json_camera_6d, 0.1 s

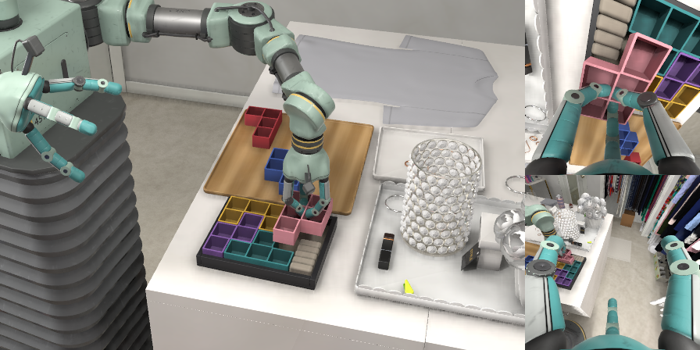R -249 -65 1130, 91 38 13, -26 81 -53, 142, tips 0 -82 147, 71 41 147, -71 41 147. L 84 69 1552, -1 83 56, -87 28 -42, 3, tips 0 5 145, 10 -4 145, -11 -6 145. Base. Camera 1059, -1 -80 -59
{"right": {"position": [-0.249, -0.065, 1.130], "rotation": [0.306, -0.448, -0.840, -0.265, 0.807, -0.527], "gripper": 0.142, "thumb": [0.000, -0.082, 0.147], "index": [0.071, 0.041, 0.147], "middle": [-0.071, 0.041, 0.147]}, "left": {"position": [0.084, 0.069, 1.552], "rotation": [0.500, 0.491, -0.713, -0.866, 0.278, -0.416], "gripper": 0.003, "thumb": [0.000, 0.005, 0.145], "index": [0.010, -0.004, 0.145], "middle": [-0.011, -0.006, 0.145]}, "base": [0.000, 0.000, 0.000]}

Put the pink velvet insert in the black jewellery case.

{"right": {"position": [-0.249, -0.065, 1.130], "rotation": [0.306, -0.448, -0.840, -0.265, 0.808, -0.527], "gripper": 0.142, "thumb": [0.000, -0.082, 0.147], "index": [0.071, 0.041, 0.147], "middle": [-0.071, 0.041, 0.147]}, "left": {"position": [0.084, 0.071, 1.554], "rotation": [0.500, 0.480, -0.721, -0.866, 0.275, -0.418], "gripper": 0.000, "thumb": [0.001, -0.002, 0.141], "index": [-0.004, 0.004, 0.136], "middle": [0.001, -0.003, 0.139]}, "base": [0.000, 0.000, 0.000]}
